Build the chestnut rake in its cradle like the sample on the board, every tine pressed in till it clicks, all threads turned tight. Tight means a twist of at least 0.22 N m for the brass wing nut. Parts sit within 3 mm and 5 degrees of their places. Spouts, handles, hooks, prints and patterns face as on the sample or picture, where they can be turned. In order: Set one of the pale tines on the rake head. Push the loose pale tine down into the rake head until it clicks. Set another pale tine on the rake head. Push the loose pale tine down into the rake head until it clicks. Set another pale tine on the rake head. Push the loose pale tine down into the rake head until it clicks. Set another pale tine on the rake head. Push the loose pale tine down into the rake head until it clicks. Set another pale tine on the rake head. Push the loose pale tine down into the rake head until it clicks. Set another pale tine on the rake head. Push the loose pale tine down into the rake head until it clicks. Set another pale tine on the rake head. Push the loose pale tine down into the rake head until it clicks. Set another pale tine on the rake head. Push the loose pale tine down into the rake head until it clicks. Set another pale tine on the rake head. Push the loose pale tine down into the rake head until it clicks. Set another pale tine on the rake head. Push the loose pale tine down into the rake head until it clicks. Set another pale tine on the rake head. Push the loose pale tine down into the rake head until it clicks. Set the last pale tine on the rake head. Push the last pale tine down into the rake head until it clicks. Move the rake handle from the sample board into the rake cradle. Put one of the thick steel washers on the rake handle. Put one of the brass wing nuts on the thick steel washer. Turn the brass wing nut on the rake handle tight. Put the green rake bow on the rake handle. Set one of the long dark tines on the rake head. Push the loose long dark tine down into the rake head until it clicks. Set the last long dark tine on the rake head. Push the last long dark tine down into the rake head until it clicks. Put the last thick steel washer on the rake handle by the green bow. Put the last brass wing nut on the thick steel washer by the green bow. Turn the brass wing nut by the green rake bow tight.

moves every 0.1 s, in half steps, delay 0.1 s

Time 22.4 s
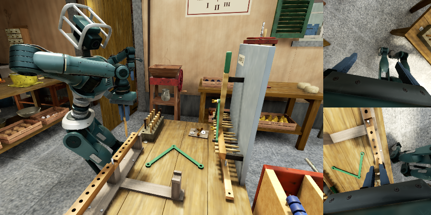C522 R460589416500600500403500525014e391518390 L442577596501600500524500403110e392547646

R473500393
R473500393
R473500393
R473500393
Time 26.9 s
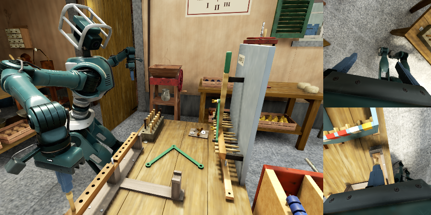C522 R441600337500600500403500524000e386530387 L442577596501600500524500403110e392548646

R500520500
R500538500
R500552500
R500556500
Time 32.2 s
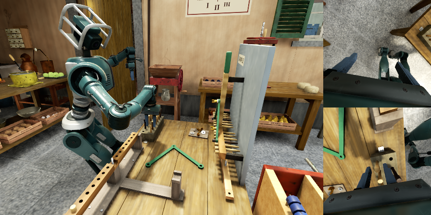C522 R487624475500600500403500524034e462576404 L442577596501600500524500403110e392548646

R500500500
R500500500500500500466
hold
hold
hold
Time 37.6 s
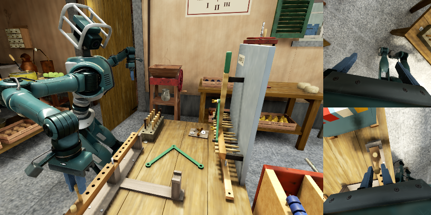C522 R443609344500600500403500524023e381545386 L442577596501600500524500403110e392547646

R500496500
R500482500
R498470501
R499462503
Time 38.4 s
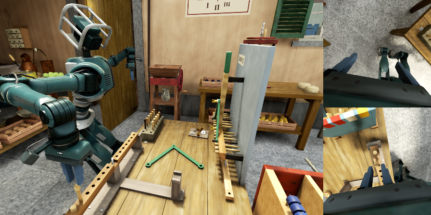C522 R443600345500600500403500525023e381542387 L442577596501600500524500403110e392548646

R500500500500500500477
hold
hold
hold
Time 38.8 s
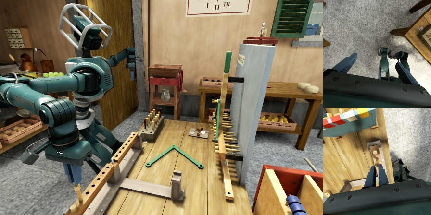C522 R443600345500600500403500524000e381542387 L442577596501600500524500403110e392548646

R500504500
R500522500
R500542500
R501552502e499520498
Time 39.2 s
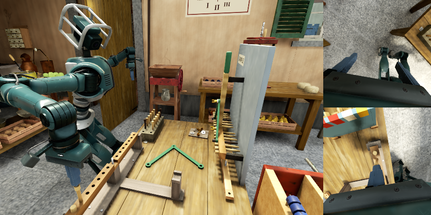C522 R443605345500600500403500525000e381543387 L442577596501600500524500403110e392548646

R500558500
R500564500
R500566500
R500554500
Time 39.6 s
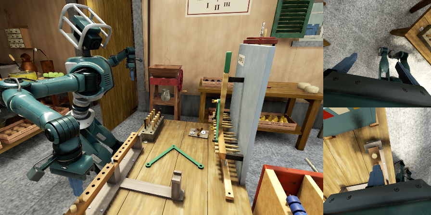C522 R443615345500600499403500525000e381546386 L442577596501600500524500403110e392548646

R500542500
R501502497500500500510
R499502498500500500505
hold
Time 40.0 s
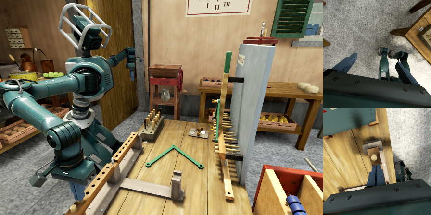C522 R443616345500600500403500525009e382546386 L442577596501600500524500403110e392548646

R500502500 L500500500
hold
hold
R502510499
R503520501
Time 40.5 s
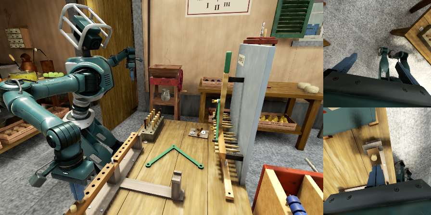C522 R443616345500600500403500525000e382546386 L442577596501600500524500403110e392548646

R503530501
R504540503
R504542503
hold
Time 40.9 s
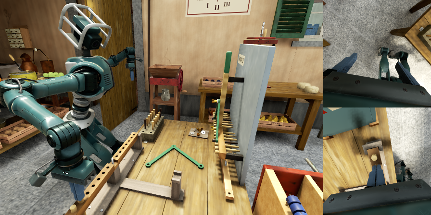C522 R443616345500600498403501525000e382546386 L442577597501600499524499403110e392548646

hold
R504516503
R504490507503500501534
R513458529e484488508
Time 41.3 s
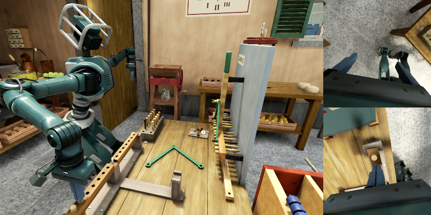C522 R443616345499600499403499525000e382545386 L442577596501600500524500403110e392548646

R520432557e480484510
R526448583e482486509
R534480597
R536498603
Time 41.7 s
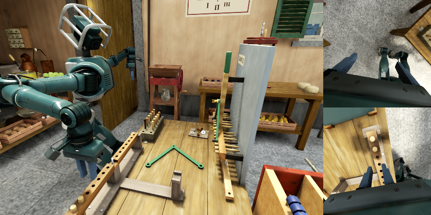C522 R449606361500600499403500525035e379542388 L442576596501600500524500403110e392548646

R536500607
R536500607e512500494
R536500605e526506489
R536502605e531504486
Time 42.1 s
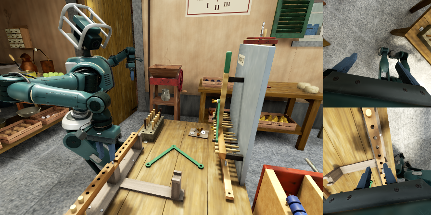C522 R456606384500600499403500525034e381542387 L442577596501600500524500403110e392548646

R536502607e543504483
R538500606e557510480
R537500604502498499500
R537500604
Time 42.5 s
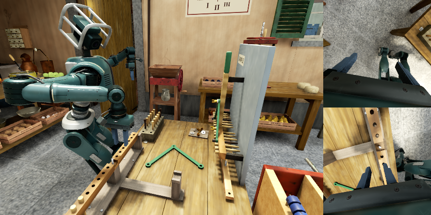C522 R465606410500600499403500524034e393543383 L442577596501600500524500403110e392547646

R536500605
R536502605
R536502605
R536500605
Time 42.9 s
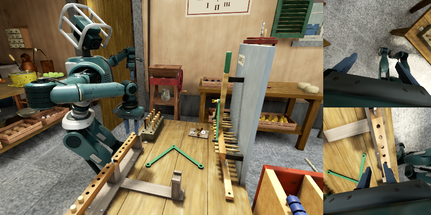C522 R472606432500600499403500524034e415546380 L442577596501600500524500403110e392547646

R536500605
R536500607
R538500606
R536500607
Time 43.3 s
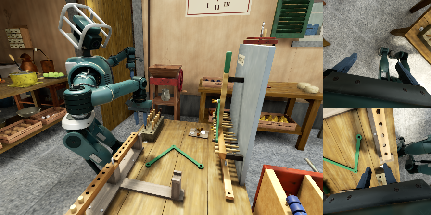C522 R479606452500600500403500524034e442553386 L442577596501600500524500403110e392547646

R536500605e614522566
R536500605e607516578
R534502602e594514580
R528514587e572516571
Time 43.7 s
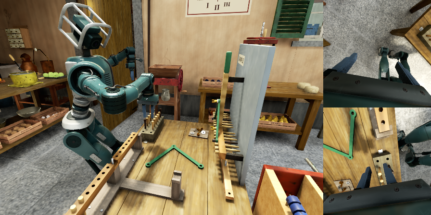C522 R487607477500600500403500524034e466557402 L442577596501600500524500403110e392548646

R523526562
R514540536
R505546515
R501530506
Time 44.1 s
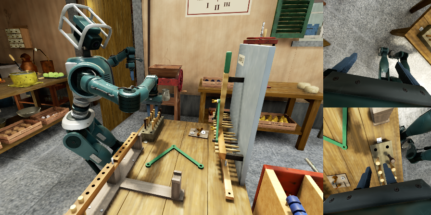C522 R490614484500600500403500524034e472561410 L442577596501600500524500403110e392548646

hold
hold
hold
hold
R500518500
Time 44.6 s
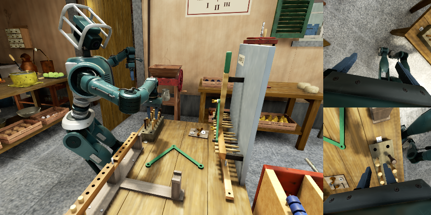C522 R490615484500600500403500524034e472562411 L442577596501600500524500403110e392548646

R500534500
R499542498
R500538500
R498524501
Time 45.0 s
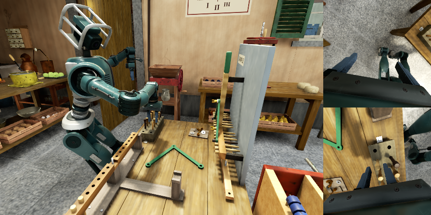C522 R490623484500600500403500524034e472565411 L442577596501600500524500403110e392548646

R498510501
hold
R500500500500500500466
hold
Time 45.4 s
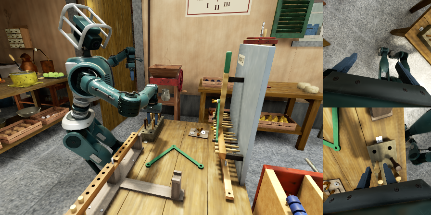C522 R489624484500600500403500524032e472566411 L442577596501600500524500403110e392548646

hold
hold
hold
hold
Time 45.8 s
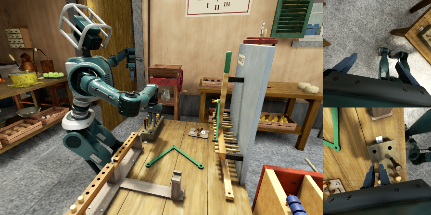C522 R489624484500600500403500524014e472566411 L442577596501600500524500403110e392548646

R500494500
R500472500
R500446500
R500416500
R498396496
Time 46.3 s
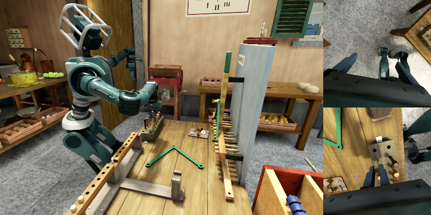C522 R489616484500600500403500524014e472562411 L442577596501600500524500403110e392548646

R494390483
R488400463
R478424435e458460447
R469452413
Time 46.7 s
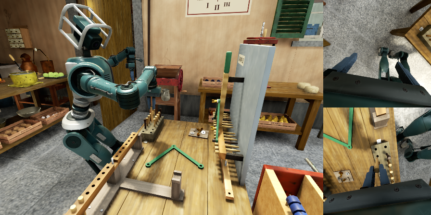C522 R487592476501600500403501524014e468553405 L442577596501600500524500403110e392548646

R465478399
R464494393
R463500391
R463500391
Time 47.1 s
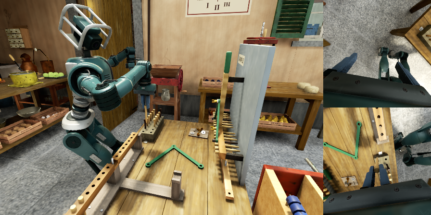C522 R479589454501600500403501524014e446551388 L442577596501600500524500403110e392548646

R463500391
R464500393
R464500393
R463500391
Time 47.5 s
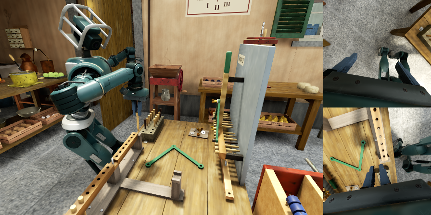C522 R473589434500600500403500524014e417549380 L442577596501600500524500403110e392548646

R463500391
R464500393e397504510
R463502391
R464502393500500500500
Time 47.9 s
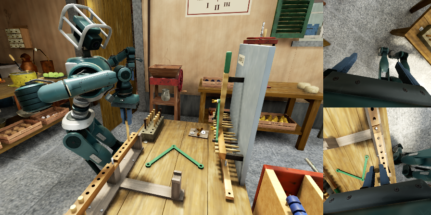C522 R464590408500600500403500524014e394548382 L442577596501600500524500403110e392548646

R463500391e430484522
R463498391e444476522
R463498391
R464500393
